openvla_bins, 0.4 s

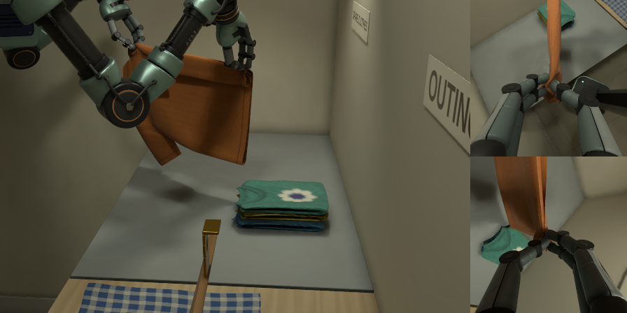R 18 -223 1474, 25 59 77, 52 -75 41, 0, tips 0 -7 145, 12 4 146, -12 5 146. L -279 -308 1699, 49 87 -2, -63 34 -70, 0, tips 0 9 145, 12 -6 147, -12 -6 147. Base. Camera 628, 2 -95 -33

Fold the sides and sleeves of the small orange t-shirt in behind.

129 128 127 128 128 128 0 128 128 128 128 128 128 128 128 128 129 129 128 128 128 128 0 128 128 128 128 128 128 128 128 128 128 128 128
